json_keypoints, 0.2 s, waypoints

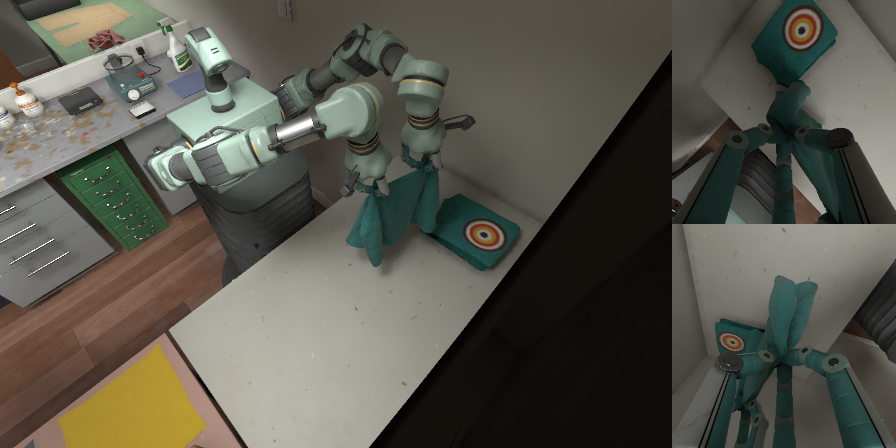R 541 72 325, 1 22 -97, -97 22 4, 2, tips 0 -10 143, 7 5 142, -7 5 142. L 573 209 329, -1 24 -97, 97 -22 -6, 0, tips 0 12 144, 4 -4 141, -6 -3 143. Base. Camera 903 -347 901, -48 39 -78, 69 72 -6
{"right": {"points": [539.6, 45.5, 442.3, 552.0, 70.1, 325.0, 530.9, 74.8, 325.7], "thumb": [0.0, -9.9, 143.2], "index": [7.2, 4.7, 142.0], "middle": [-6.5, 4.7, 142.5]}, "left": {"points": [574.2, 179.3, 444.9, 582.9, 206.4, 327.9, 563.4, 210.8, 329.2], "thumb": [0.0, 11.6, 143.9], "index": [4.2, -3.5, 141.4], "middle": [-5.5, -3.3, 142.6]}, "base": [0.0, 0.0, 0.000]}

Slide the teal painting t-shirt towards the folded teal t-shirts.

{"right": {"points": [543.8, 41.9, 441.1, 570.2, 62.9, 323.9, 528.2, 72.2, 324.0], "thumb": [0.0, 12.7, 128.1], "index": [-19.9, -11.5, 118.0], "middle": [20.2, -11.3, 117.6]}, "left": {"points": [578.1, 175.7, 445.2, 602.0, 198.7, 327.7, 558.3, 208.2, 329.2], "thumb": [0.0, -11.7, 127.9], "index": [-20.7, 12.1, 118.1], "middle": [22.4, 12.2, 117.3]}}
